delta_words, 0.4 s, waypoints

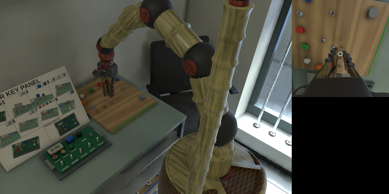R -171 866 1095, 0 100 0, 83 0 -55, 16. Base. Camera 946, 1 63 78, 100 -2 0

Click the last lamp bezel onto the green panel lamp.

R left 34 up 1 near 84 ccw 25 close 7 B500500500
